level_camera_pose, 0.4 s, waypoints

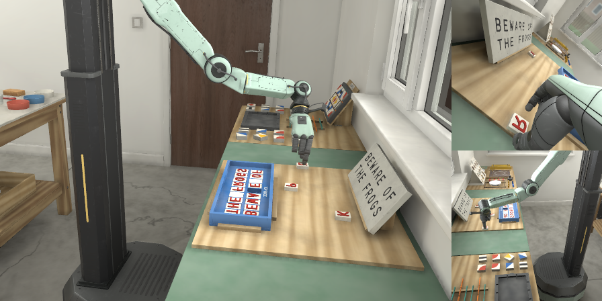R 315 560 1534, 0 100 -3, -6 -3 -100, 32, tips 20 21 149, 20 92 150, 8 52 90, -13 49 80. Base. Camera 614, 1 33 94, 100 -3 0
R579640633500600497494497400032t500500500i500500500m500500500r500500500 B500500500

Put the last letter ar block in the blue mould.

R578643633500600498494498400024t500507500i500494500
